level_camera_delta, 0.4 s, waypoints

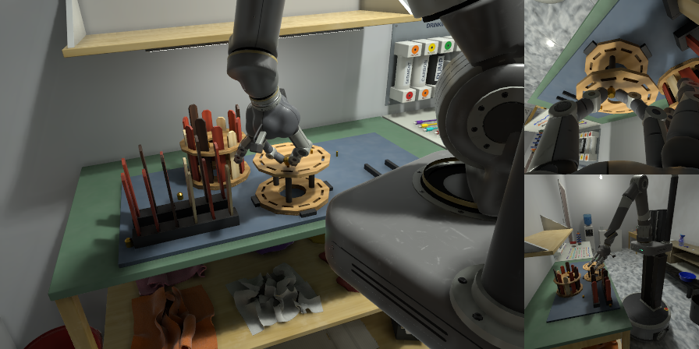R 34 366 792, 21 89 40, -89 0 46, 10, tips 0 -18 175, 30 112 167, 0 15 177, -30 110 169. Base. Camera 521, -3 46 89, 100 6 0

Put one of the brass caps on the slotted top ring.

R502494503479500510490t500510496i500487508m500484494r500496503
